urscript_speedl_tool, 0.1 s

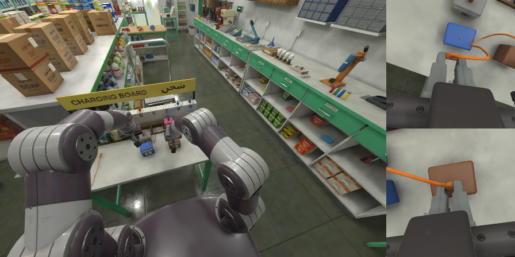R -130 666 515, -14 86 49, 96 0 28, 11. L -313 550 427, -17 93 32, 88 0 47, 16. Base. Camera 784, 0 74 67, 100 0 0

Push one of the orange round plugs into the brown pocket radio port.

speedl(in_tool([-0.009, 0.003, 0.024, 0.00, 0.00, 0.00]), a=5) # right
rq_move(255) # right
speedl(in_tool([0.000, 0.000, 0.000, 0.00, 0.00, 0.00]), a=5) # left
rq_move(255) # left
set_base([0.000, 0.000, 0.00])
